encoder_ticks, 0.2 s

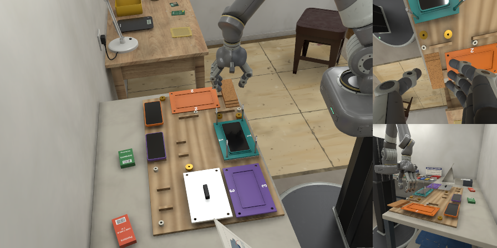R joints 13 21 -12 124 -13 37 -24, 465 -210 123, 2 -13 -99, 99 -10 3, 63, tips 0 -45 176, 30 42 178, 0 42 178, -30 42 178. Torso joints 812. Base. Camera 560 1025 966, 6 -76 -65, -100 -2 -7
2193,2292,1911,3453,1898,2464,1772,63,0,-45,176,30,42,178,0,42,178,-30,42,178,812,0,0,2048

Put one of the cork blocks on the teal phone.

2238,2312,1930,3451,1895,2423,1683,64,0,-45,176,30,43,178,0,43,178,-30,43,178,812,0,0,2048
